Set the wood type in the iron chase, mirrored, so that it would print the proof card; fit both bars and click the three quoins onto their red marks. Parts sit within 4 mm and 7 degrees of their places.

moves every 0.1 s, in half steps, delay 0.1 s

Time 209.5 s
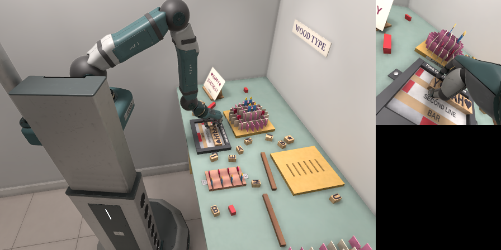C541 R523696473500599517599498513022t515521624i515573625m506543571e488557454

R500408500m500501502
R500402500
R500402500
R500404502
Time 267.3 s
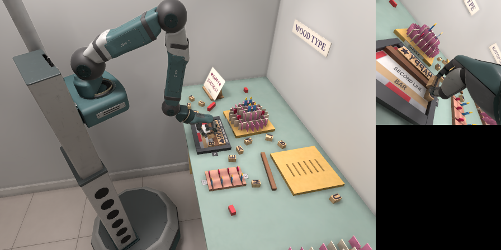C541 R518688450527596491596474513015t515526624i516568625m506545563e486557447

R494512498504502505500
R494520498504502505500
R497526498502502504500
R500528497
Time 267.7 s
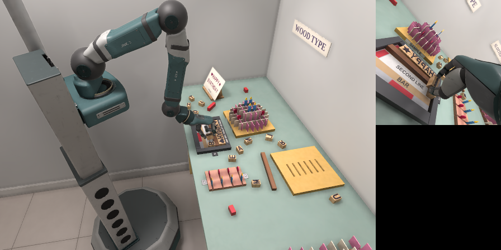C541 R517689449525596492596476512015t515526624i516568625m506545563e487558446

R498522499
R498518499
R501514498
R504508495500502500500
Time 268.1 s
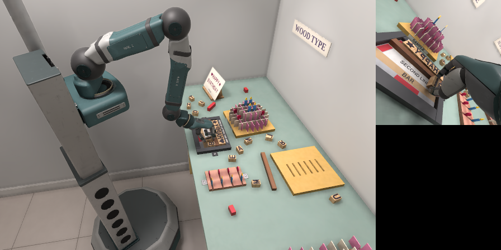C541 R516695449524597492597477511015t515526624i516568625m506545563e489563446

R505504494
hold
hold
hold
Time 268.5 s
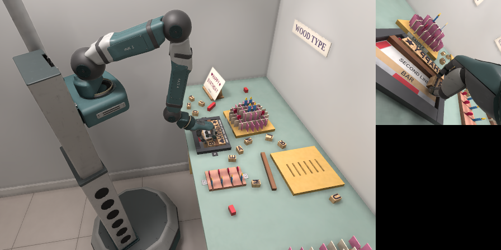C541 R517697448524597492597477510015t515526624i516568625m506545563e489564445

R502500501t501509498i501492498
Rt501500500i500499500
R503500500t500498500i500502500
R503500500t500496500i500504500
R504498501
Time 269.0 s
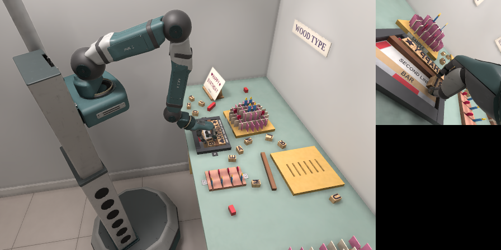C541 R517697448524597492597477510018t516524624i516569625m506545563e489564446

hold
R502498501t500498500m500499505
R500496500i500501500m500499506
R500482500m500500506
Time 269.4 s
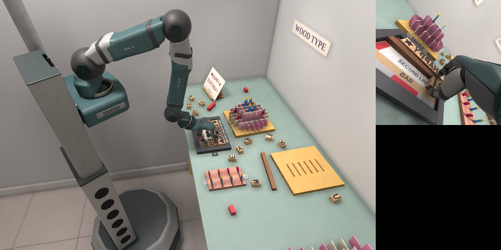C541 R518696448524597492597477510022t515522624i516572625m506545564e489564446

R506468499503502500500t500499500m500500506
R528460497511510499500m500499505
R555460492520518498500
R573472488525524497500
